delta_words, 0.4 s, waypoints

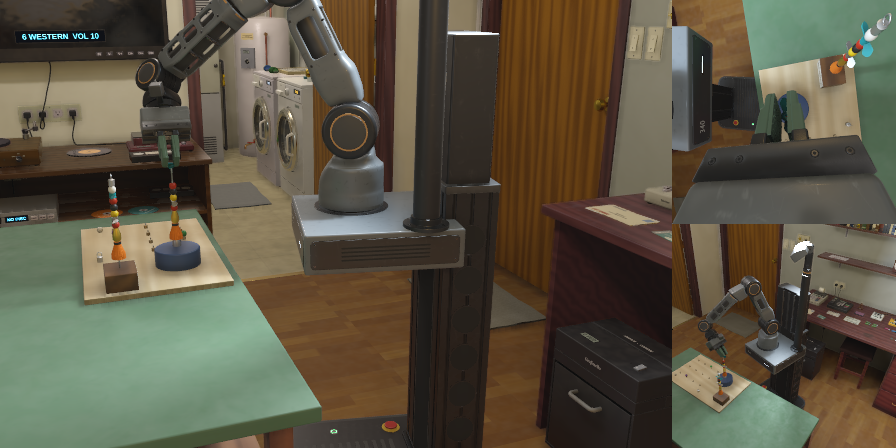R -330 277 1359, 22 75 -63, -94 0 -33, 11. Base. Camera 516, 0 29 96, 100 0 0

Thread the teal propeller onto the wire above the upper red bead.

R down 27 close 3
